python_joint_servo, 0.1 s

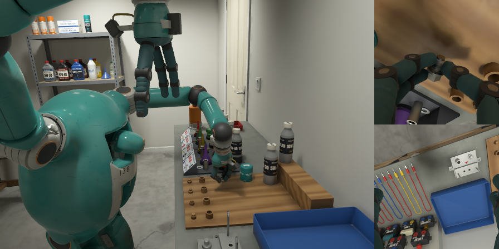R joints -14 147 44 71 -40 109 110, 388 -327 493, 0 0 -100, 0 100 0, 126, tips 0 -75 146, 12 74 147, -12 74 147. L joints 90 49 -87 98 -96 90 -64, 453 189 56, -4 30 -95, -69 -70 -19, 9, tips 0 13 146, 12 -8 146, -12 -17 148. Torso joints 477. Base. Camera 534 -736 572, -22 93 -29, 98 22 -4
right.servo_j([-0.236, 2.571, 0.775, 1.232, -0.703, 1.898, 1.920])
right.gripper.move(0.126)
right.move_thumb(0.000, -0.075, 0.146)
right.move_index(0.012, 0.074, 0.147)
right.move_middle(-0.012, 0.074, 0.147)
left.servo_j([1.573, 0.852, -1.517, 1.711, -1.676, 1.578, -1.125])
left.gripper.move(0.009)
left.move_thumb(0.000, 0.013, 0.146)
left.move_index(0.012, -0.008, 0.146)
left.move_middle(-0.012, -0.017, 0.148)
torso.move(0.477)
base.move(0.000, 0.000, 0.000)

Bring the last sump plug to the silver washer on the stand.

right.servo_j([-0.236, 2.571, 0.775, 1.233, -0.702, 1.898, 1.921])
left.servo_j([1.564, 0.792, -1.534, 1.630, -1.672, 1.598, -1.109])
left.gripper.move(0.000)
left.move_thumb(0.000, 0.004, 0.142)
left.move_index(0.012, -0.003, 0.144)
left.move_middle(-0.012, -0.010, 0.145)
